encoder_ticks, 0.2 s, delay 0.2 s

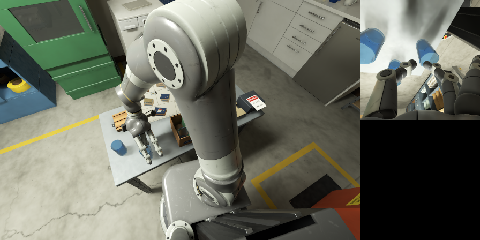R joints -36 15 -3 127 4 59 154, 326 259 117, -29 11 -95, -85 -49 20, 16, tips 0 -21 176, 30 125 157, 0 19 178, -30 124 157. Torso joints 717. Base. Camera 7 141 773, 52 -13 -84, -24 -97 0
1644,2223,2019,3488,2097,2721,3803,16,0,-21,176,30,125,157,0,19,178,-30,124,157,717,0,0,2048

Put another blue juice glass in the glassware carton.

1645,2246,2020,3496,2117,2686,3799,16,0,-21,176,30,125,157,0,19,178,-30,125,157,717,0,0,2048
